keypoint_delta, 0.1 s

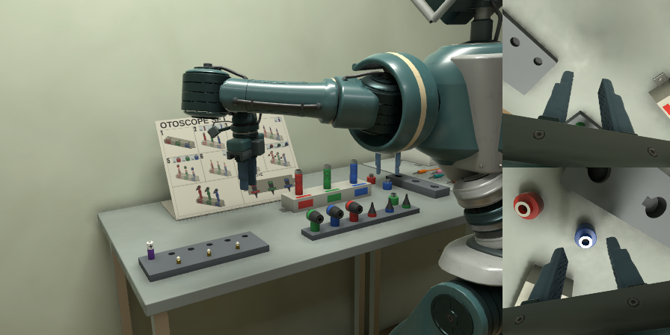R 416 386 1406, 0 100 0, 93 -1 -36, 46. L -24 322 1117, 0 100 1, 50 -1 87, 30. Base. Camera 1248, -1 24 97, 100 5 0

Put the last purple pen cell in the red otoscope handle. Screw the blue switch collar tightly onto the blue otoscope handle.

R500503502500500503498500498 L458507464498500499499500499 B500500500
